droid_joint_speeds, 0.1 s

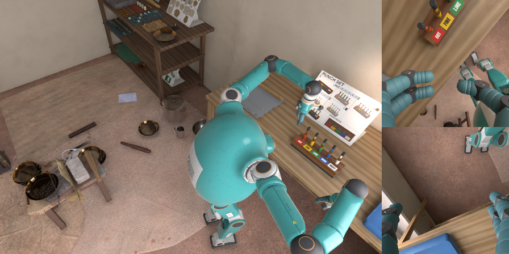R joints 120 120 -98 131 -71 92 124, 277 -403 238, 0 0 -100, 0 100 0, 126, tips 0 -75 146, 12 74 147, -12 74 147. L joints 105 56 -65 111 -75 100 -43, 397 108 266, 4 4 -100, -54 -84 -6, 30, tips 0 24 129, 12 -23 131, -12 -23 131. Torso joints 473. Base. Camera -386 -714 1306, 14 65 -75, 98 -21 0

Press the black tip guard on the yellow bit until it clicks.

[0.00, 0.02, 0.00, 0.02, 0.00, 0.00, 0.00, 0.00, 0.000, 0.000, 0.000, 0.000, 0.000, 0.000, 0.000, 0.000, 0.000, 0.04, 0.07, 0.06, 0.12, 0.10, 0.03, 0.08, 0.76, 0.000, 0.000, 0.000, 0.000, 0.000, 0.000, 0.000, 0.000, 0.000, 0.001, 0.000, 0.000, 0.00]
